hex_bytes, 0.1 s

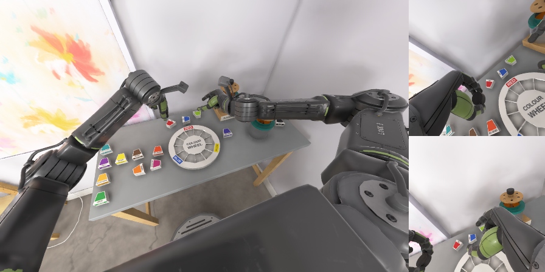R -8 373 455, -78 58 23, 27 -2 96, 31, tips 15 15 124, 15 79 125, 6 43 74, -10 40 65, -22 39 59. L -166 398 417, -1 100 0, 23 0 -97, 23, tips 15 -26 124, 24 -63 125, 6 -64 125, -10 -43 56, -22 -41 51. Base. Camera 608, 0 80 60, 100 0 0

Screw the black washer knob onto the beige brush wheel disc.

800800800800800800AD380080080080080080080080080080080080080080080084C8157FB7FE80882BE9F800800800800800800800800800800800800800800800800800800
